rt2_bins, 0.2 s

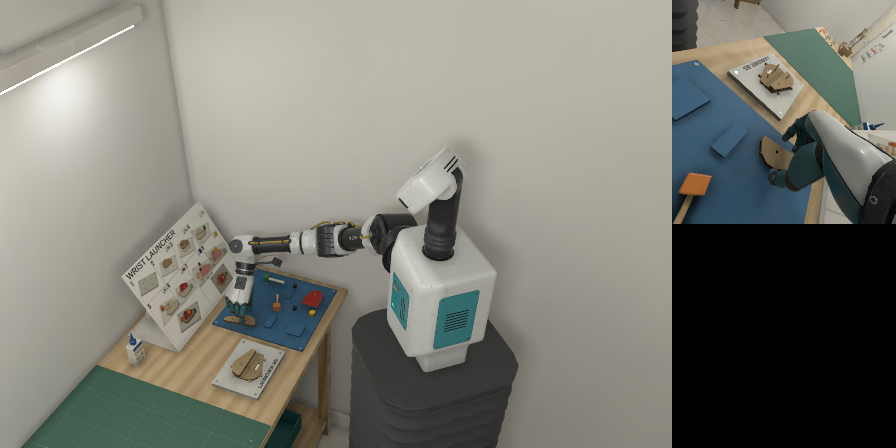R 341 -544 29, 2 2 -100, 53 85 2, 32, tips 15 14 125, 15 79 126, 7 44 74, -10 41 66, -21 39 60. Base. Camera 533 901 1450, -26 -76 -59, -95 32 1

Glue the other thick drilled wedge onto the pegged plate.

0 128 128 121 128 128 128 182 128 132 128 128 124 128 128 128 128 128 128 128 128 128 128 128 128 128
